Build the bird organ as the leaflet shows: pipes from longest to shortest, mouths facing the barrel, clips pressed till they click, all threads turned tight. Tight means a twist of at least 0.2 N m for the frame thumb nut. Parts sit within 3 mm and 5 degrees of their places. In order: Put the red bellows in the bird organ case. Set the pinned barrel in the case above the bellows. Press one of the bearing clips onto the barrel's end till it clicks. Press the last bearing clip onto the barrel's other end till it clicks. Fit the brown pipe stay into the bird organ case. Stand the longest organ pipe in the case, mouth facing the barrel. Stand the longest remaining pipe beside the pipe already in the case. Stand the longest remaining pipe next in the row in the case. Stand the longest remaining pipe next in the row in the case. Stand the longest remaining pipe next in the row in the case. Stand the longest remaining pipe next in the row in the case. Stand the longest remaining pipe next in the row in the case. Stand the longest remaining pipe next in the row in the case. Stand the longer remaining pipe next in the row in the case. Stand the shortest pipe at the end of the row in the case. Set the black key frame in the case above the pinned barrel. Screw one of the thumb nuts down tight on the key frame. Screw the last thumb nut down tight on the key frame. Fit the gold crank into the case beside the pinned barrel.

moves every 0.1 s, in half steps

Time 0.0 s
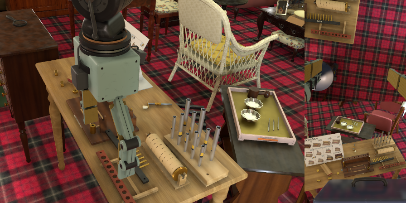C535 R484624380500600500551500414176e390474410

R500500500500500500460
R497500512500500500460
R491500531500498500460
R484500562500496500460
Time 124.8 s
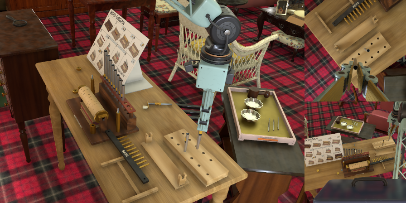C535 R551664460501600500528499596012e448524448

R435456554499536502500
R425464566499538502500
R420472569501540502500
R423478567501540502500
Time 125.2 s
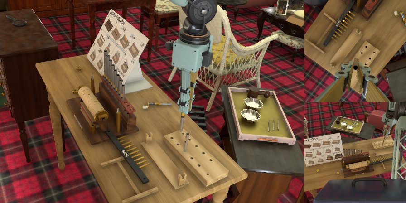C535 R536657473502600500554499584012e437511454

R423486565501540504500
R424492568501540504500
R423496567501540504500
R421498567501540504500
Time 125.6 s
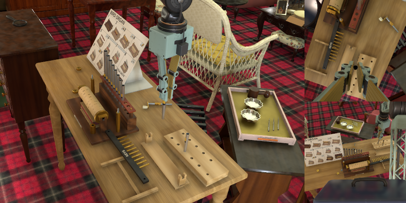C535 R520655487502600499576499565012e427502462

R423502567501540502500
R423506565501540502500
R423508565501538502500
R420512569501538504500
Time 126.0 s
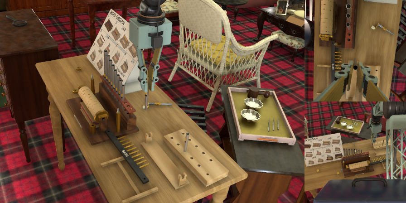C535 R504656501502600499591498541012e418496469

R420516571501540504500
R423516567501538502500
R429516561501536502500
R446514545503526503500
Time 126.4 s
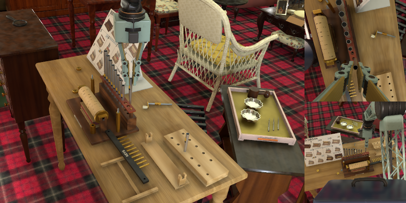C535 R488660514502600499599499515012e411493478

R466510530503516503500
R486504513503508503500
hold
hold
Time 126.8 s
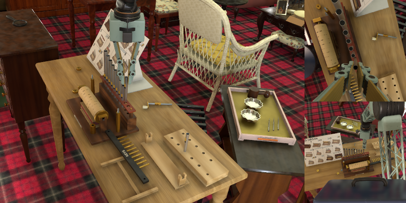C535 R485661517501600500599499510012e409493480

hold
R500508500
R500516500
R500528500
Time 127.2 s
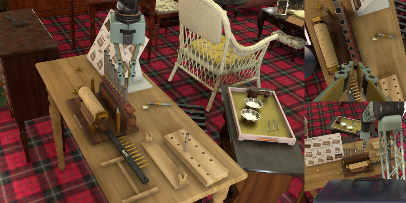C535 R485663517500600500599500510012e411493480

R500532500500498500500
R500536500
R499534502
R500526500
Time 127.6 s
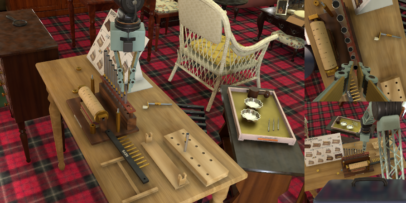C535 R485670517500600500599500511012e414497482

R500520500
R500520500
R500524500
R500522500
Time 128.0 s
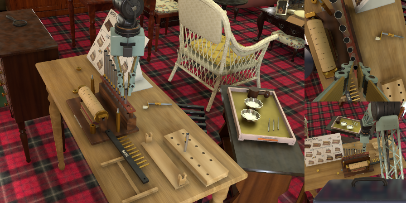C535 R485675517500600500599500511012e416499483

R500516500
R500508500
hold
hold
R500502500498500499512
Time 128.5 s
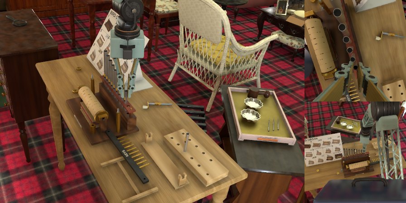C535 R485676517500600500599500511012e418500484

hold
hold
hold
R500496500
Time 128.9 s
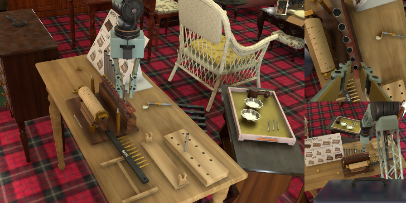C535 R485676517501600499599499511024e418501484

R500478500
R500456500
R507424496
R518408487
